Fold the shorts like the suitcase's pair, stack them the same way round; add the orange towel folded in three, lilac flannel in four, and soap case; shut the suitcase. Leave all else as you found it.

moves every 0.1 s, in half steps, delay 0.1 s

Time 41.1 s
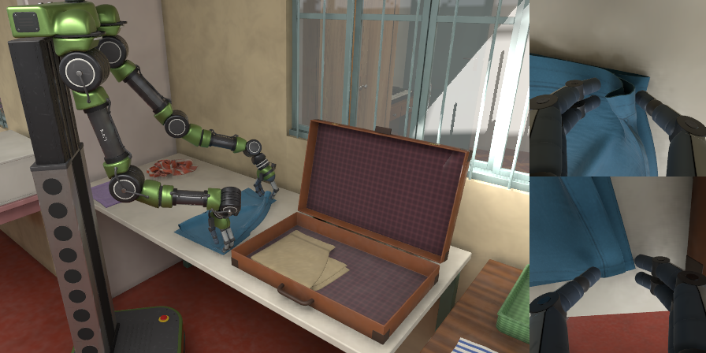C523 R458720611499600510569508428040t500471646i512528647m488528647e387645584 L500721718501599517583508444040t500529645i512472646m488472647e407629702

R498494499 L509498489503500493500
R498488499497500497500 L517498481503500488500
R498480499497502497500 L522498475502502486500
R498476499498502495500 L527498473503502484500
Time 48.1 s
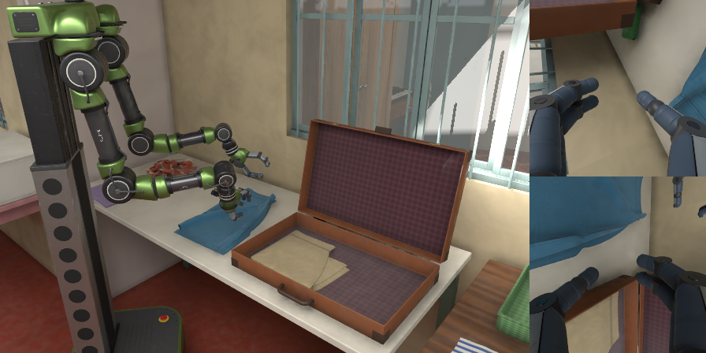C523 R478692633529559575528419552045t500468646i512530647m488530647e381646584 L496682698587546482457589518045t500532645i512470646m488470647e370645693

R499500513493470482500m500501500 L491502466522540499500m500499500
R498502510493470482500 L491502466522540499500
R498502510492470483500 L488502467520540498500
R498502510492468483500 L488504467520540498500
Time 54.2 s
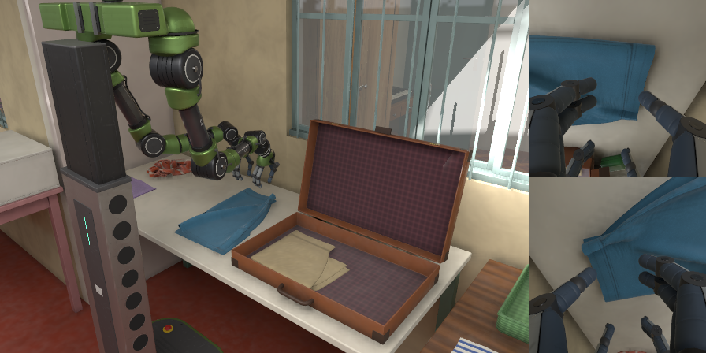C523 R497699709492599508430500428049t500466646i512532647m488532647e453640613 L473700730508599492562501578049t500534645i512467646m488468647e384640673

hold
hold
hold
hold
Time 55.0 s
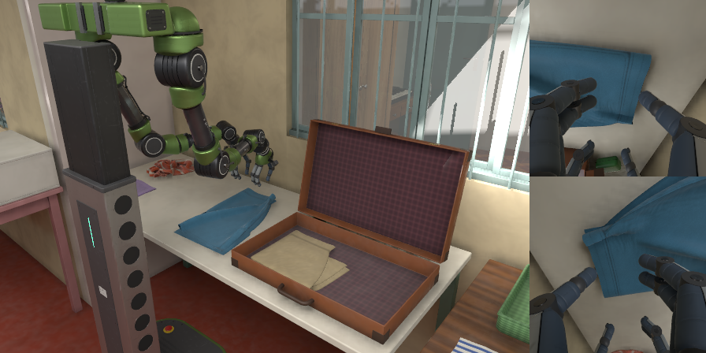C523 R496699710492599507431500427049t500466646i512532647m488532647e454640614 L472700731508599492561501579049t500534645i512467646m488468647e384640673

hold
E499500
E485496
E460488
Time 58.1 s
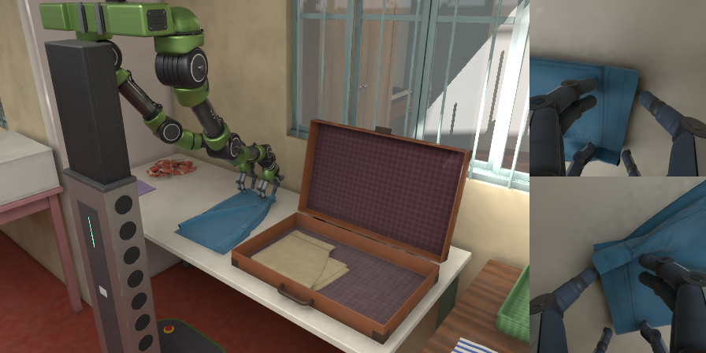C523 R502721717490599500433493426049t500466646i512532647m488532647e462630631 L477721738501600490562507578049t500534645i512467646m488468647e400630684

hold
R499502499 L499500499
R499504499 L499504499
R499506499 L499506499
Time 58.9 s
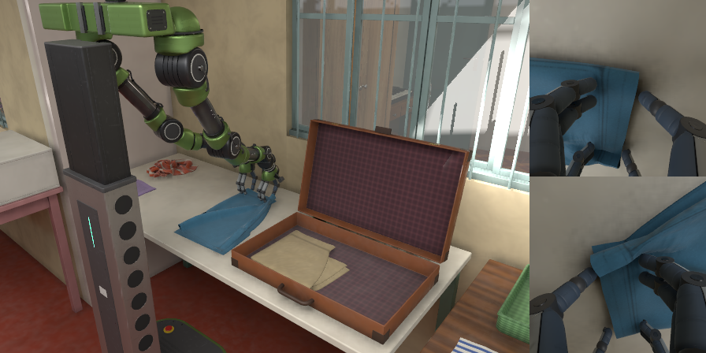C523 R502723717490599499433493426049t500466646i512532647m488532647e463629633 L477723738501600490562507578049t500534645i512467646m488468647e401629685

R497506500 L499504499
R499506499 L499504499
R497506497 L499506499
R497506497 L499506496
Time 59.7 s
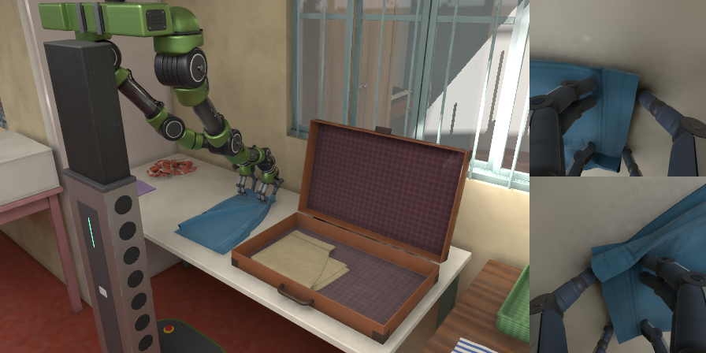C523 R502725717491600500433494426049t500467645i512533646m488533647e464627635 L478725738501600490562507578049t500534645i512468646m488468647e403627686

Li500499501
hold
Rt500498501 Lm500499500
L497506497
hold
Rt500497501
R496506496
R496506496499500499500
L497504497503500500500t500501501
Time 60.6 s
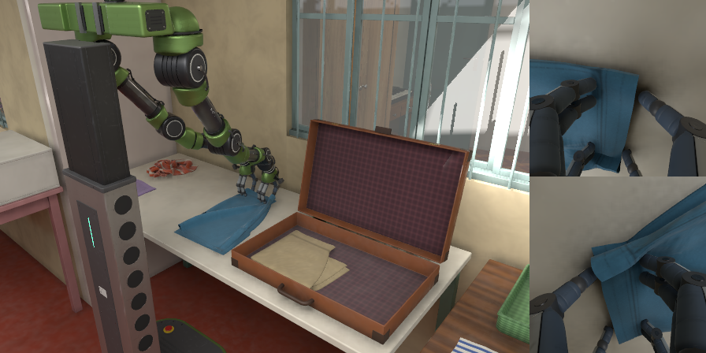C523 R502725717491600500433494426049t500467646i512533646m488533647e463628635 L478725738501600490562507578049t500533645i512467646m488467647e403627687

R496506496499500499500
R496506496500500497500 L496506496504500499500
Rt500497501i500499501 L496506496504500499500
R497506494500500497500 L496506496504500499500
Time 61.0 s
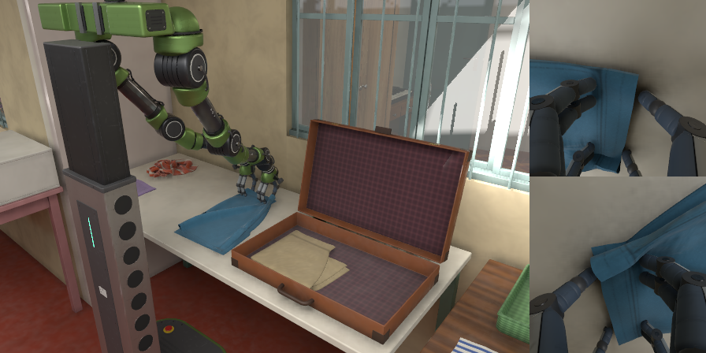C523 R502725717493600500433495426049t500467646i512533646m488533647e463628634 L478725738501600492562505578050t500534646i512467646m488467647e402628685

R499506496500500497500t500497500 L497506497504500499500t500501500
R499506496 L497506497504500499500t500500499
R499506496501500499500
Rt500501500
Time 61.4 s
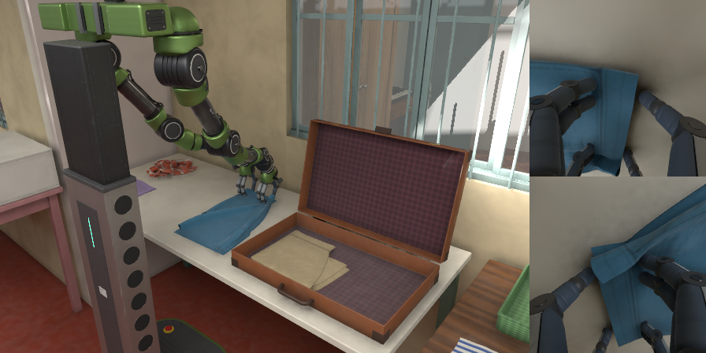C523 R502725717494600500433496426052t500464646i512532647m488533647e462629634 L478725738501600494562504578050t500534646i512467646m488467647e402629685

Rt500502500 Li500500501
hold
Rm500501500
hold
R499506496500500500500i500500501 L496506499500500500500
R499506496499500501500t500501499i500499500 L496506499499500501500
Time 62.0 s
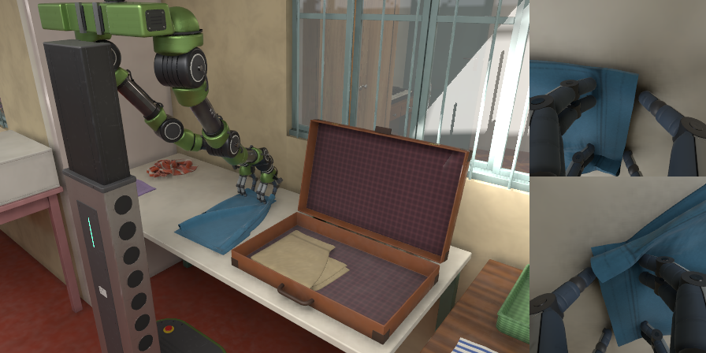C523 R501725717494600500433496426050t500465646i512533647m488533646e462629634 L478725738501600495563503578050t500534645i512467646m488467647e402629685

R497506494t500506499i500496500m500496500 L494506497497500503500t500494499i500505499m500505499
R497506494499500501500t500504500m500497500 Lt500497500i500503500m500503500
R496506493t500510498i500491499m500492499 L494504494t500494499i500505499m500505499
R496506493t500522493i500481496m500482496 L494504494t500486497i500513498m500512498
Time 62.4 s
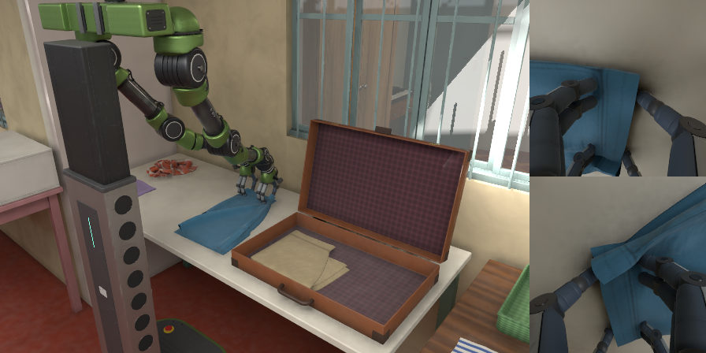C523 R501725717493600499433494426044t500469645i512531646m488531646e463628634 L477725737499600493563506578045t500530645i512469646m488469646e403628685

R494506492500500500500t500533486i500472491m500473491 L494504494t500498501i500504501m500504501
R496504493500500500500i500474492m500476492 L494502494500500500500t500500501i500503501m500503501
R497504494t500513495i500484495m500485496 L496504496t500497500i500502501m500503500
R497504494t500505500i500490498m500491498 L494506494497500500500t500482494i500512497m500513496
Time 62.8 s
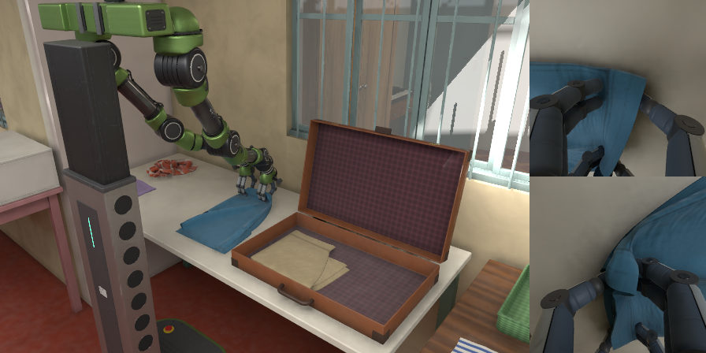C523 R500726716493600498433494426001t500494637i512512642m488512642e462629634 L477725736499600493563506578031t500524645i512476645m488476646e402629685

R497506494499500501500t500500503i500495500m500495500 L493506496t500472488i500520494m500521493
R496506493t500492505i500502502m500503502 L493504496t500473487i500522493m500522492
R494506492t500487506i500508503m500508504 L494504497t500485493i500515495m500515495
Ri500507504m500507504 L493504496t500494499i500509498m500509498
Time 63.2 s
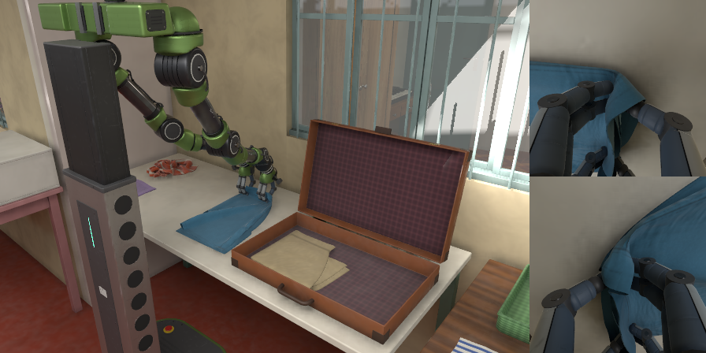C523 R500726716492600498433493426007t500488642i512512643m488512643e462629634 L476726736499600492563507578000t500504637i512487642m488489642e401629684

R494506489499500501500t500493504i500507504m500507504 L493504496499500501500t500498502i500506500m500505500
Rt500499502i500503503m500503503 L491506494t500496500i500507499m500507499
R494508489t500509497i500496499m500495499 L491506494
R494510489t500521490i500486494m500485494 L491508494t500493498i500508498m500508498
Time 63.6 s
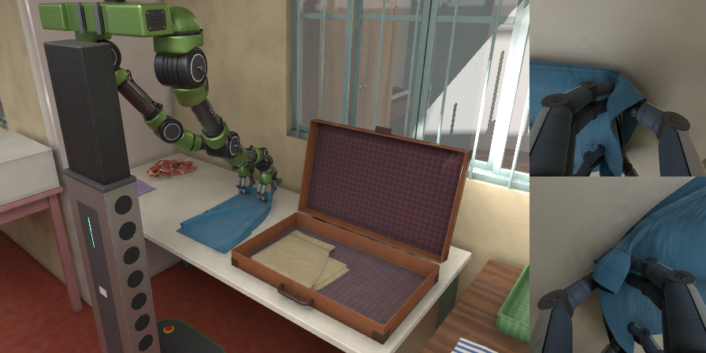C523 R500725716492600498433493426018t500481646i512515646m488516646e462630633 L476725735499600491563508578000t500506640i512489644m488490644e401629684

R494508489496500501500t500528485i500480491m500479490 L491508492499500501500
R494506492t500523487i500482492m500481491 L491506492t500489495i500511496m500511496
Rt500521488i500482492m500481491 L490508493t500483491i500516494m500516493
R496506490 L490508493499500501500t500481489i500517492m500517491
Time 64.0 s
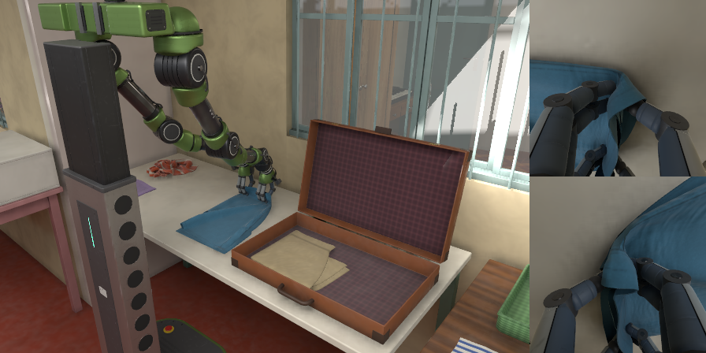C523 R499726715491600496433491426000t500492641i512509643m488510643e461630633 L476725735499600491563508578000t500505641i512490644m488491644e401630684

Rt500521488m500481492 L490508493t500480488i500518492m500518491
R494506489499500501500i500482492 L489506492497500503500t500480488i500519491
Lm500518491
R494508489 L489506494t500480488
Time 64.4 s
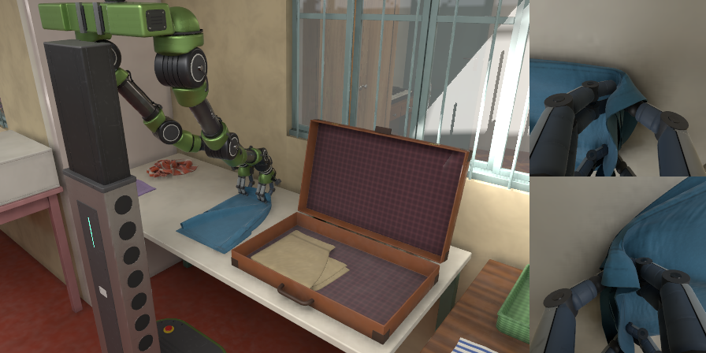C523 R498725714490599496433491426000t500491641i512508644m488508644e461630632 L475725734498599490563509577000t500505640i512490644m488491644e400630683

Rt500522487
hold
Rm500482491 L491508497
hold
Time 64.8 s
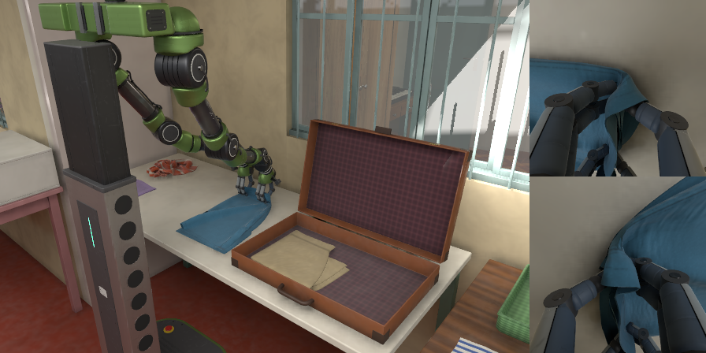C523 R498726714490599496433491426000t500491641i512508644m488508644e461631632 L475725734498599490563509577000t500505640i512490644m488491644e400631683

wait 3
R497504492 L491502497
R496496490500500500500 L490494496500498500500
R496486490503502500500 L490486496501498499500
R496476490504502499500i500482491 L491476494504498496500
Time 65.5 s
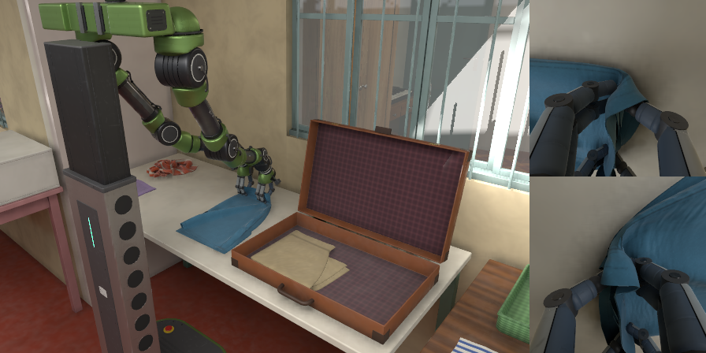C523 R498724713490599497433491426000t500492641i512508644m488508644e460632629 L474724733498599490562509578000t500505640i512490644m488491644e398632682

R494470489506502497500 L491468494503498494500
R496466490506502497500 L491464494503498494500
R496464490507502499500 L493464496503498494500
R497464492507502499500 L493466496503498494500m500519491
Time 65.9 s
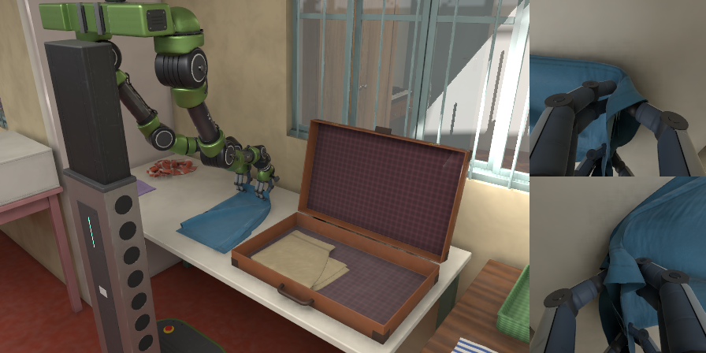C523 R497719712492600500432494427000t500492641i512508644m488508644e457636623 L473719732502600492561506579000t500505640i512490644m488491644e392636678

R499466493m500481491 L493468496503498494500
R497466494506502497500 L493468496503498494500
R497472494 L494472497
R497478494504502499500t500522487 L494476497503498497500
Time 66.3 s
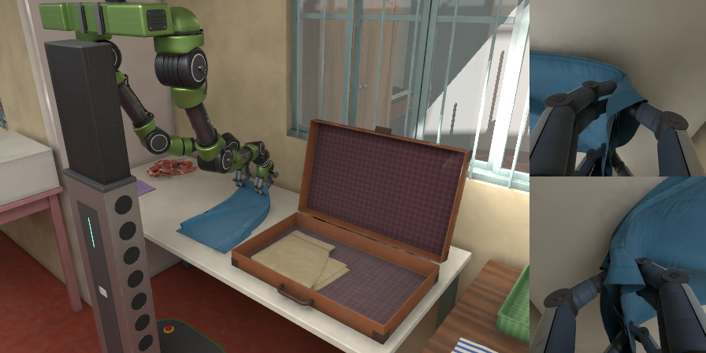C523 R496713712493600504431498427000t500492641i512508644m488508644e455638618 L473713732505600493561502579000t500505640i512490644m488491644e388638675

R500486494
hold
hold
hold
R499486496501500499500 L496486499501500499500
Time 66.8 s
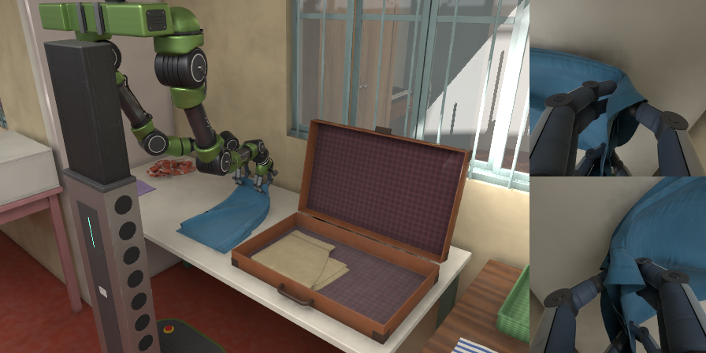C523 R496712711493600505431499428000t500492641i512508644m488508644e455639617 L473712732506600494560501580000t500505640i512490644m488491644e387639675

R496470493503500497500 L494470494503500497500
R491448489507500496500 L490448490506500494500
R489434486508500494500 L487434487507500493500
R487424485508500494500 L487426485507500493500
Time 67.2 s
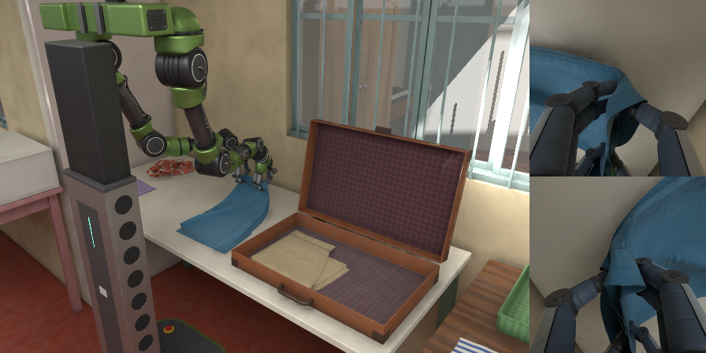C523 R495704710495600508431503428000t500492641i512508644m488508644e452641613 L472704730509600497560497580000t500505640i512490644m488491644e383641672

R489422486508500494500 L487424485506500491500
R490422487508500494500 L489422486506500491500
R490422487508500494500 L489422486508500491500
R490422487508500494500 L489422486507500493500
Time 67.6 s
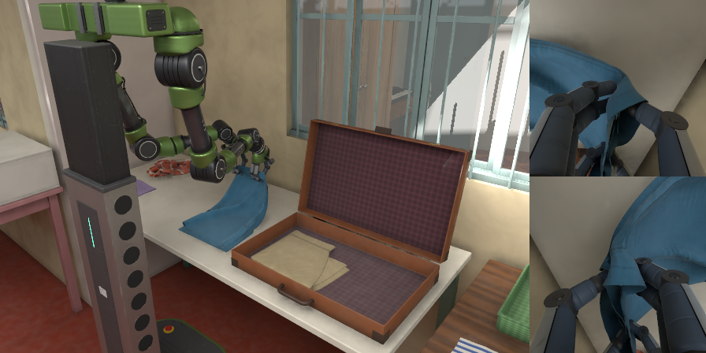C523 R493691708499599513431509428000t500492641i512508644m488508644e450643607 L470690728514599501560491580000t500505640i512490644m488491644e378643668

R489422486508500494500 L490422487507500493500
R490422487508500494500i500482491 L489422489507500493500
R490422487508500494500 L489424489507500493500
R490422487507500496500 L489422489506500494500
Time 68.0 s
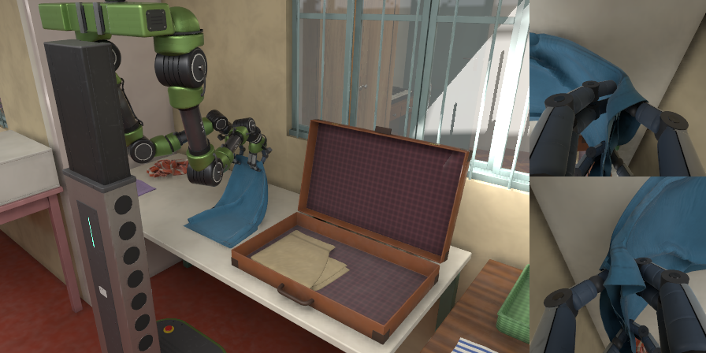C523 R492679706502598518432514429000t500492641i512508644m488508644e448644604 L468678726518598505559485579000t500505640i512490644m488492644e375644666

R490422487507500496500 L490422487506500494500
R490422487506500494500 L490422487507500496500
R491422489506500494500 L490424487507500496500t500479487
R491420489506500494500 L490422490504500496500
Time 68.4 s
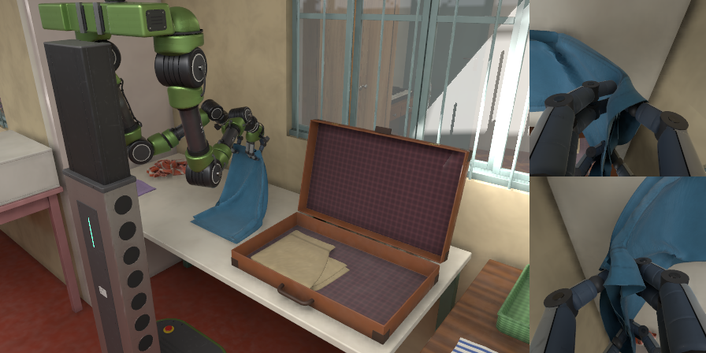C523 R490665704505597522432520429000t500492641i512508644m488508644e447644603 L467664724521597509559480578000t500505640i512490644m488492644e374644665

R491420489506500494500 L490422490504500496500
R491422489506500494500 L490422490506500494500
R491422489507502496500 L489424489507500496500
R491422489507502496500 L490422490507498496500
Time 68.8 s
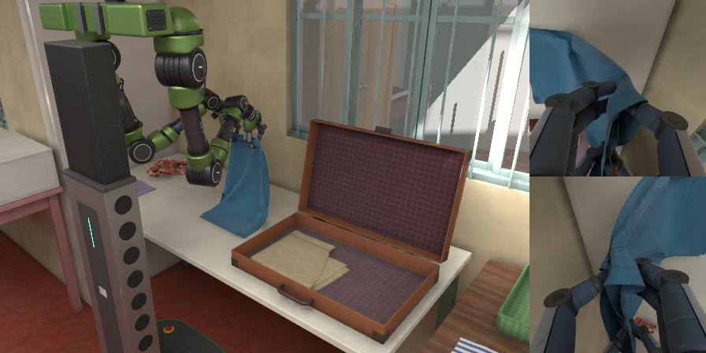C523 R489649702509596526433525430000t500492641i512508644m488508644e448644605 L465649723525596513558475577000t500505640i512490644m488491644e376644666

R490420487507500496500 L491422489506498494500
R491422489506500494500 L491422489506500494500
R491422489506500494500 L491422489506500494500
R491422492506500494500 L490422490507500496500
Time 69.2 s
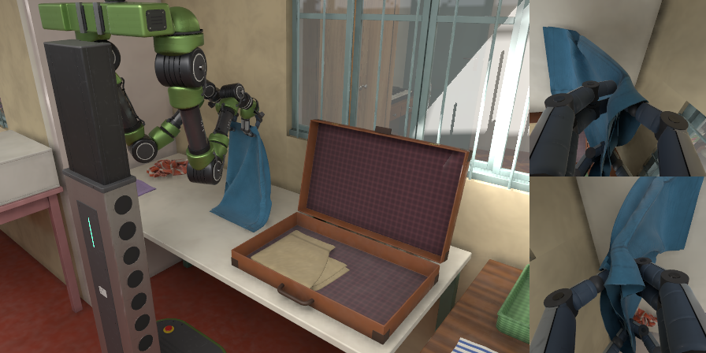C523 R487635701512595530434530432000t500492641i512508644m488508644e448643608 L464635721528595516557470577000t500505640i512490644m488492644e380643667

R490420490506500494500 L491422492507500496500
R490420490506500494500 L491422492506500494500
R491420489507500496500 L491422492506500494500
R493422490507502496500 L491422489506500494500
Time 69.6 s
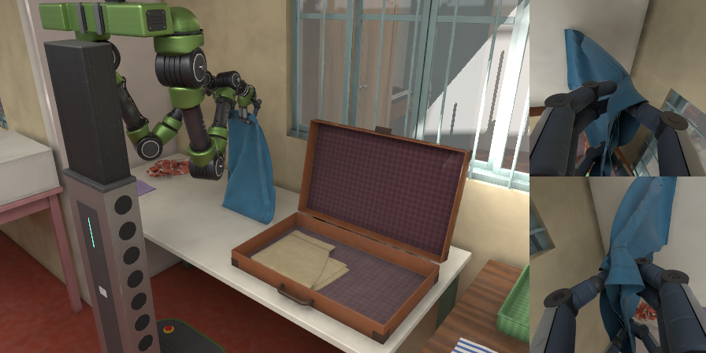C523 R486623700515593533435534433000t500492641i512508644m488508644e450641615 L463623720531593520556466576000t500505640i512490644m488492644e385641669

R493422490507502496500 L493422490507498496500
R493420490506500494500 L493422490507498496500
R493422490506500494500 L493424493506500494500
R494432492504500496500 L493436493504500496500
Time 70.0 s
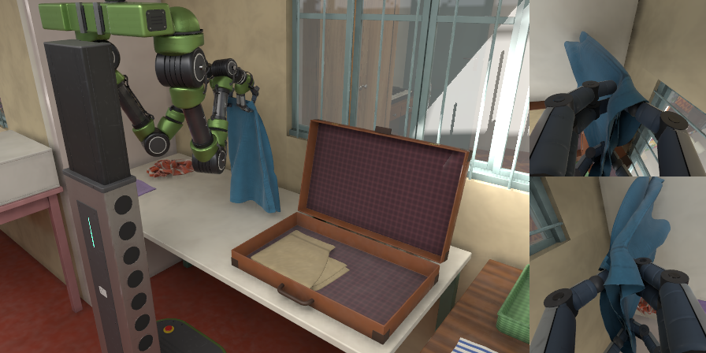C523 R485609698518591537435539434000t500492641i512508644m488508644e451637623 L462609719533591524554461575000t500505640i512490644m488492644e393637672

R494448494 L494450494503500497500
R496470496501500499500 L496470496
R497486497 L497486497501500499500
hold
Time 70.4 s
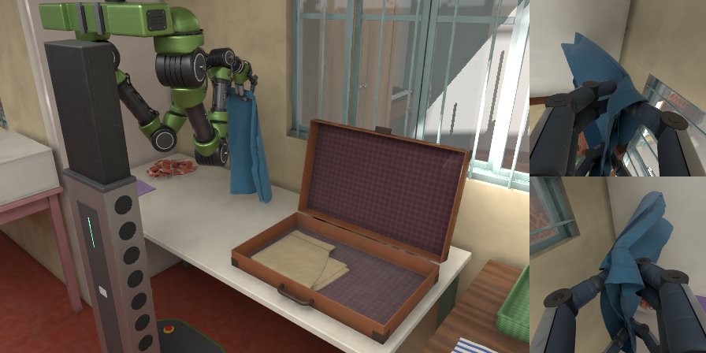C523 R485601698519590538436541435000t500491641i512508644m488508644e452635628 L461601718535590525553459574000t500505640i512490644m488492644e398635674

hold
hold
hold
hold
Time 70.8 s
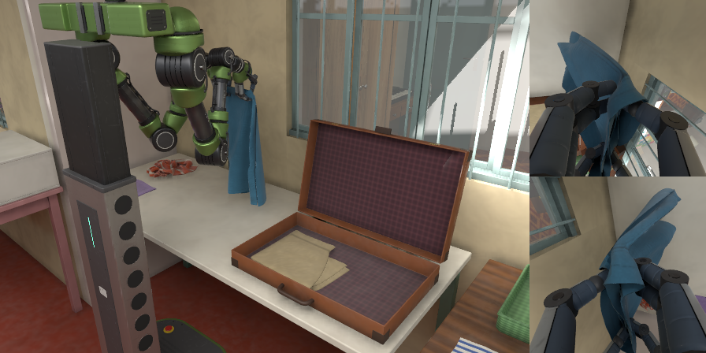C523 R485601698519590538436541435000t500491641i512508644m488508644e452635628 L461601718535590525553458574000t500505640i512490644m488492644e397635674

hold
hold
hold
hold
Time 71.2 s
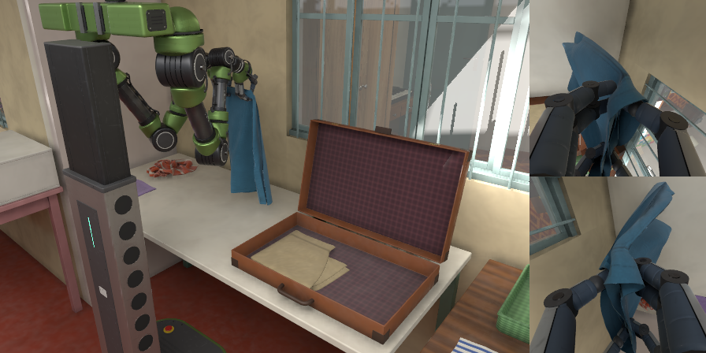C523 R485601698519590538436541435000t500491641i512508644m488508644e452635628 L461601718535590525553458574000t500505640i512490644m488492644e397635674

hold
hold
hold
hold
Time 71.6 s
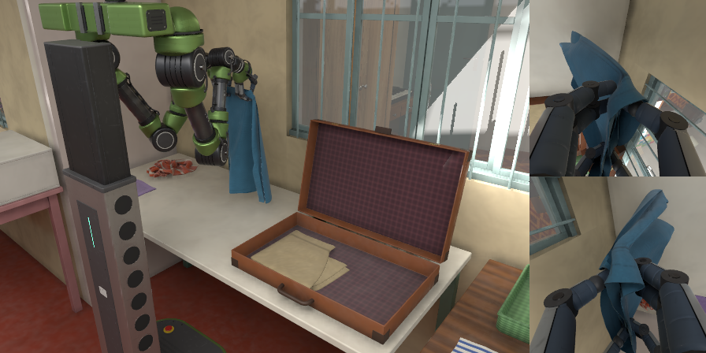C523 R485601698519590538436541435000t500491641i512508644m488508644e452635628 L461601718535590525553458574000t500505640i512490644m488492644e397635674

hold
hold
hold
hold
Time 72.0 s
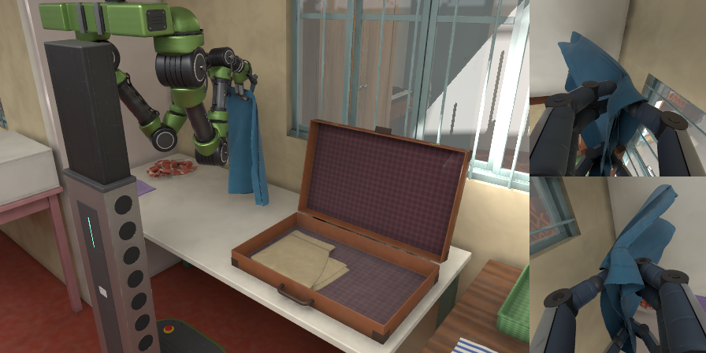C523 R485601698519590538436541435000t500491641i512508644m488508644e452635628 L461601718535590525553458574000t500505640i512490644m488492644e397635674

hold
hold
hold
hold
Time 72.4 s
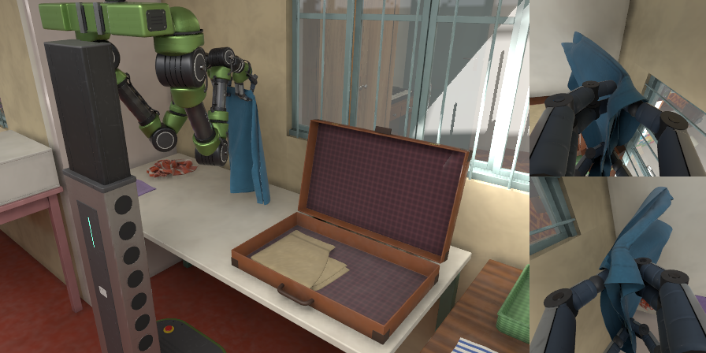C523 R485601698519590538436541435000t500491641i512508644m488508644e452635628 L461601718535590525553458574000t500505640i512490644m488492644e397635674

hold
hold
hold
hold
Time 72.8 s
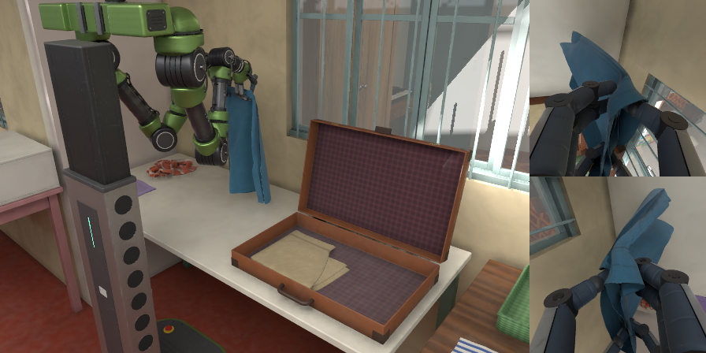C523 R485601698519590538436541435000t500491641i512508644m488508644e452635628 L461601718535590525553458574000t500505640i512490644m488492644e397635674

hold
hold
hold
hold
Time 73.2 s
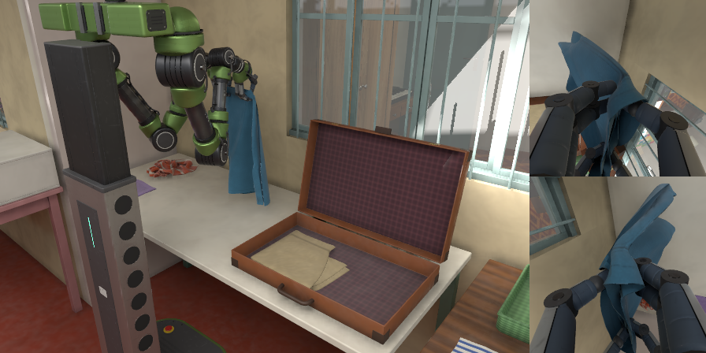C523 R485601698519590538436541435000t500491641i512508644m488508644e452635628 L461601718535590525553458574000t500505640i512490644m488492644e397635674

hold
hold
hold
hold
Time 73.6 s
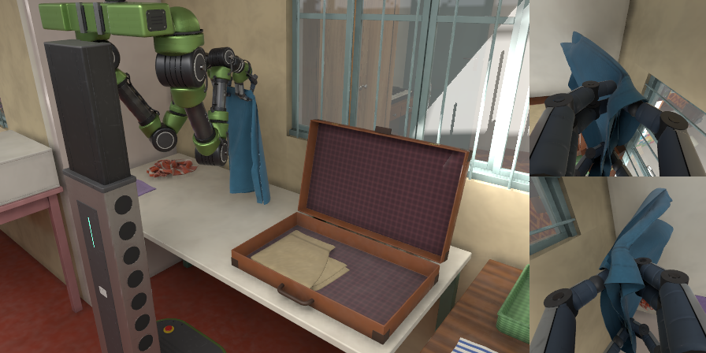C523 R485601698519590538436541435000t500491641i512508644m488508644e452635628 L461601718535590525553458574000t500505640i512490644m488492644e397635674

hold
hold
hold
hold
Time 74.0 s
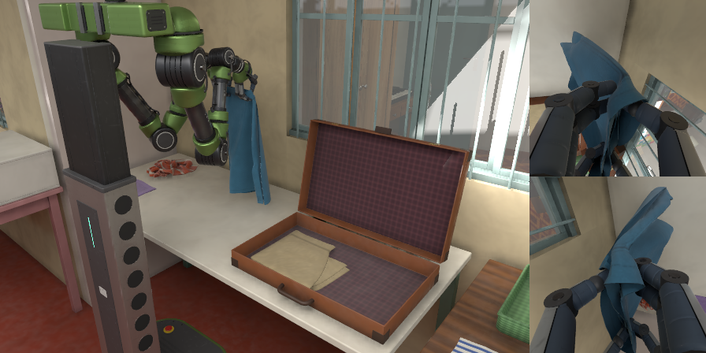C523 R485601698519590538436541435000t500491641i512508644m488508644e452635628 L461601718535590525553458574000t500505640i512490644m488492644e397635674

R499496499503500500500 L497496497501498501500
R500496497504500501500 L497492497
R499496496504500504500 L499488496503498503500
R499494496506500506500 L499486496504496504500
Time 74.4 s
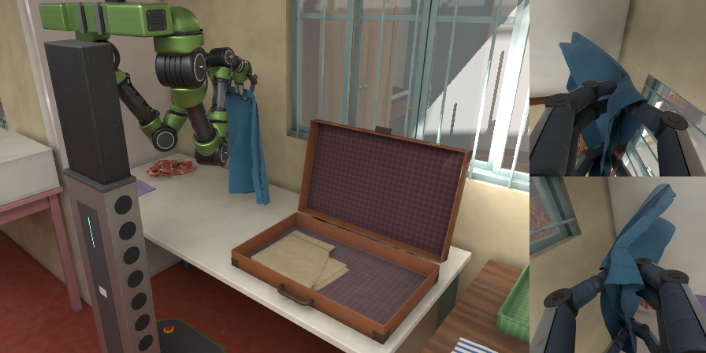C523 R485601698519590540436542436000t500491641i512508644m488508644e452635627 L461600718534590526553458574000t500505640i512490644m488492644e398634674

R499494496506498506500 L500484497506496506500
R499494496506498506500 L500484497506496506500
R500496497506498506500 L499484496504496504500
R499496499506500506500 L499484496503496506500
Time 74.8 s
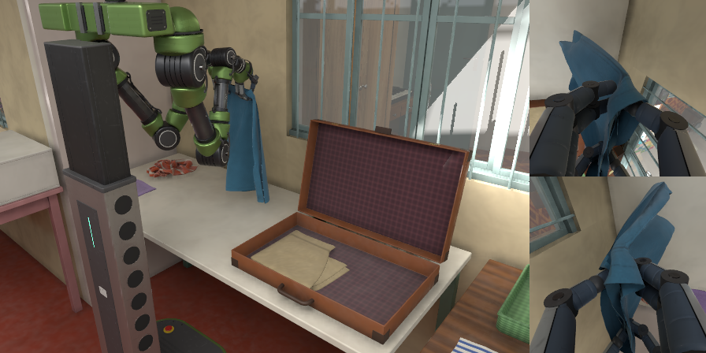C523 R485600698515589543435541437000t500491641i512508644m488508644e453635626 L462598718530591530553458574000t500505640i512490644m488492644e402632674

R497494497504500504500 L497486497504496504500
R497494497504500504500 L499488499503496503500
hold
hold
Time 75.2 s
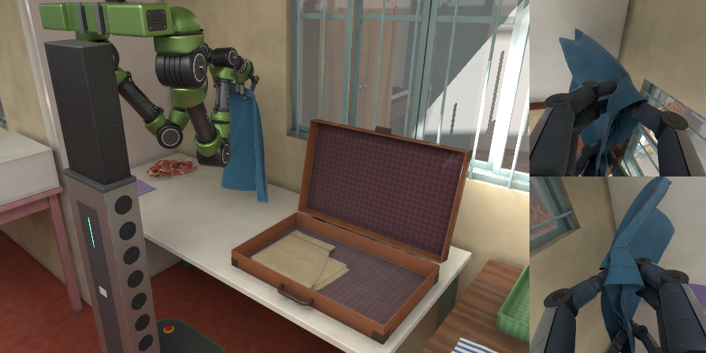C523 R485599698512588545434541437000t500491641i512508643m488508644e454635626 L461596718528591532552458574000t500505640i512490644m488492644e404631673

L497498497
hold
hold
hold
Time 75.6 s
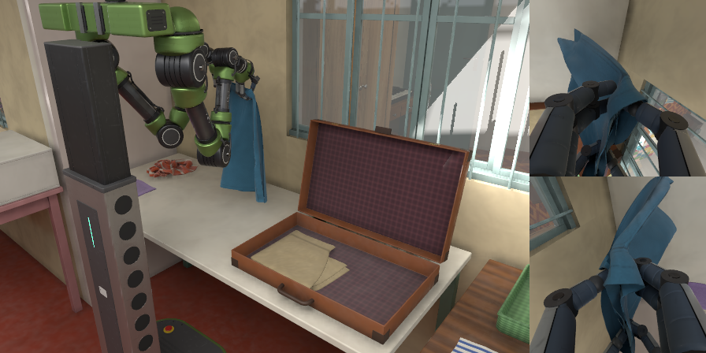C523 R485599698512588545433541438000t500491641i512508643m488508644e454635626 L461596718527591532552458575000t500505640i512490644m488492644e404631673

hold
hold
hold
R499496499 L497496497
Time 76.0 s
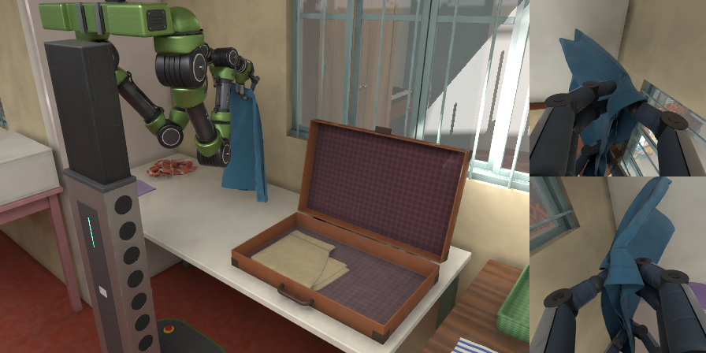C523 R485599698512588545433541438000t500491641i512508643m488508644e454635626 L461596718527591532552458575000t500505640i512490644m488492644e404631673

R499484499e503486500 L497484497e501486501
R497468497e501470499 L497466497e501468501
R497450497e501454501 L496450499e503452503
R497444497e503448503 L496444499e503448503
